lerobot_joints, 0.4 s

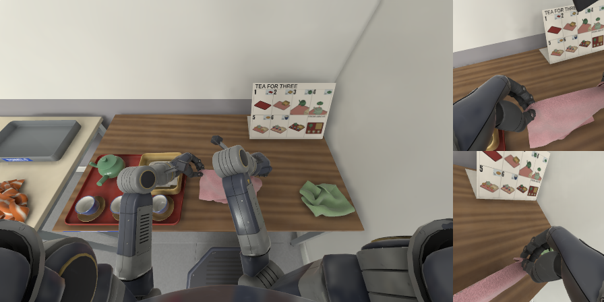R joints -85 26 56 107 -61 -103 58, 397 -93 219, 0 -1 -100, 61 -79 1, 0, tips 16 45 122, 24 56 125, 5 54 124, -10 43 56, -22 42 51. L joints 11 -7 -9 123 25 -78 12, 397 95 218, -2 -51 -86, -100 0 2, 0, tips 15 -43 122, 24 -57 125, 7 -56 124, -10 -43 56, -22 -41 51. Torso joints 715. Base. Head 0 54. Camera 104 0 766, 58 0 -81, 0 -100 0
{"right_j1.pos": -85.0, "right_j2.pos": 26.4, "right_j3.pos": 55.7, "right_j4.pos": 106.6, "right_j5.pos": -61.4, "right_j6.pos": -103.4, "right_j7.pos": 58.0, "right_grip.pos": 0, "right_thumb_x.pos": 16.0, "right_thumb_y.pos": 44.7, "right_thumb_z.pos": 121.9, "right_index_x.pos": 23.8, "right_index_y.pos": 56.4, "right_index_z.pos": 125.0, "right_middle_x.pos": 4.8, "right_middle_y.pos": 54.4, "right_middle_z.pos": 124.0, "right_ring_x.pos": -9.7, "right_ring_y.pos": 43.2, "right_ring_z.pos": 55.8, "right_little_x.pos": -21.9, "right_little_y.pos": 41.8, "right_little_z.pos": 51.1, "left_j1.pos": 10.5, "left_j2.pos": -6.6, "left_j3.pos": -9.0, "left_j4.pos": 123.0, "left_j5.pos": 24.8, "left_j6.pos": -78.3, "left_j7.pos": 12.2, "left_grip.pos": 0, "left_thumb_x.pos": 15.5, "left_thumb_y.pos": -43.3, "left_thumb_z.pos": 122.5, "left_index_x.pos": 23.5, "left_index_y.pos": -57.3, "left_index_z.pos": 124.7, "left_middle_x.pos": 7.5, "left_middle_y.pos": -55.6, "left_middle_z.pos": 124.1, "left_ring_x.pos": -10.0, "left_ring_y.pos": -42.6, "left_ring_z.pos": 55.7, "left_little_x.pos": -21.7, "left_little_y.pos": -41.4, "left_little_z.pos": 51.2, "t1.pos": 714.7, "forward.pos": 0.0, "left.pos": 0.0, "turn_left.pos": 0.0, "pan.pos": -0.1, "tilt.pos": 54.5}

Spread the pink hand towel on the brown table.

{"right_j1.pos": -80.8, "right_j2.pos": 27.1, "right_j3.pos": 56.2, "right_j4.pos": 99.8, "right_j5.pos": -59.8, "right_j6.pos": -97.6, "right_j7.pos": 60.9, "right_grip.pos": 0, "right_thumb_x.pos": 18.3, "right_thumb_y.pos": 65.1, "right_thumb_z.pos": 111.9, "right_index_x.pos": 21.1, "right_index_y.pos": 44.3, "right_index_z.pos": 119.9, "right_middle_x.pos": 4.9, "right_middle_y.pos": 44.3, "right_middle_z.pos": 118.1, "right_ring_x.pos": -9.8, "right_ring_y.pos": 43.4, "right_ring_z.pos": 55.6, "right_little_x.pos": -21.5, "right_little_y.pos": 41.6, "right_little_z.pos": 51.3, "left_j1.pos": 10.1, "left_j2.pos": -2.9, "left_j3.pos": -9.4, "left_j4.pos": 114.9, "left_j5.pos": 24.6, "left_j6.pos": -74.6, "left_j7.pos": 11.4, "left_grip.pos": 0, "left_thumb_x.pos": 18.3, "left_thumb_y.pos": -64.8, "left_thumb_z.pos": 112.4, "left_index_x.pos": 21.1, "left_index_y.pos": -45.3, "left_index_z.pos": 119.7, "left_middle_x.pos": 5.8, "left_middle_y.pos": -44.6, "left_middle_z.pos": 118.6, "left_ring_x.pos": -9.8, "left_ring_y.pos": -42.6, "left_ring_z.pos": 55.9, "left_little_x.pos": -21.3, "left_little_y.pos": -41.4, "left_little_z.pos": 51.3, "t1.pos": 714.7, "forward.pos": -0.1, "left.pos": 0.0, "turn_left.pos": 0.0, "pan.pos": -0.1, "tilt.pos": 54.5}
